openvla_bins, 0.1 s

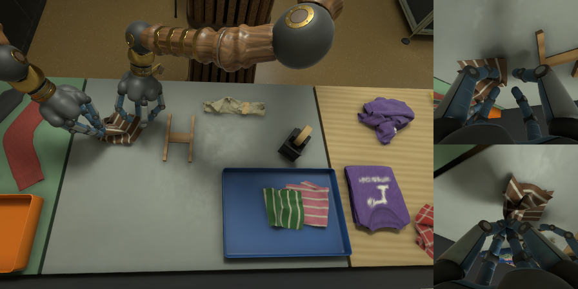R -389 -48 751, 30 48 83, 88 -48 -4, 0, tips 0 -9 180, 11 1 182, 1 9 183, -9 0 183. L -269 -95 813, -24 68 70, 90 -11 42, 46, tips 0 33 179, 33 0 179, 0 -33 179, -33 0 179. Base. Camera 800, 7 -37 -93

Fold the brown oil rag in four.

128 128 128 128 128 128 0 128 128 128 128 128 128 128 128 128 128 128 128 126 128 130 128 127 127 61 128 128 128 128 128 128 128 128 128 128 128 128 128 128 128
